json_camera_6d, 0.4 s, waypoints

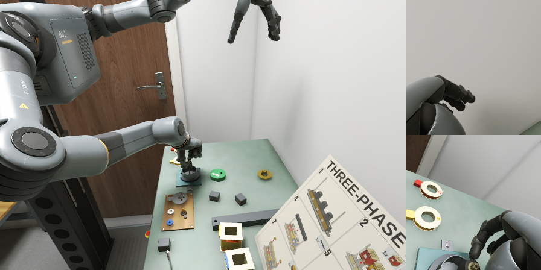R -48 102 802, 6 87 49, 45 -46 76, 8, tips 17 28 108, 25 61 109, 6 45 63, -14 43 57. L 133 -260 579, 6 87 49, -99 9 -4, 96, tips 17 13 122, 29 -106 123, 6 -107 125, -18 -107 121. Camera 550, -6 -87 -49
{"right": {"position": [-0.048, 0.102, 0.802], "rotation": [-0.888, -0.176, 0.424, 0.455, -0.463, 0.761], "gripper": 0.008, "thumb": [0.017, 0.028, 0.108], "index": [0.025, 0.061, 0.109], "middle": [0.006, 0.045, 0.063], "ring": [-0.014, 0.043, 0.057]}, "left": {"position": [0.133, -0.260, 0.579], "rotation": [0.080, 0.480, -0.873, -0.995, 0.093, -0.041], "gripper": 0.096, "thumb": [0.017, 0.013, 0.122], "index": [0.029, -0.106, 0.123], "middle": [0.006, -0.107, 0.125], "ring": [-0.018, -0.107, 0.121]}}

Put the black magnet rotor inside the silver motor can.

{"right": {"position": [-0.049, 0.105, 0.804], "rotation": [-0.891, -0.177, 0.419, 0.451, -0.465, 0.762], "gripper": 0.000, "thumb": [0.018, 0.031, 0.107], "index": [0.025, 0.058, 0.108], "middle": [0.006, 0.044, 0.066], "ring": [-0.013, 0.041, 0.060]}, "left": {"position": [0.134, -0.260, 0.579], "rotation": [0.080, 0.480, -0.873, -0.995, 0.092, -0.041], "gripper": 0.096, "thumb": [0.017, 0.013, 0.122], "index": [0.029, -0.106, 0.124], "middle": [0.006, -0.107, 0.125], "ring": [-0.018, -0.107, 0.121]}}
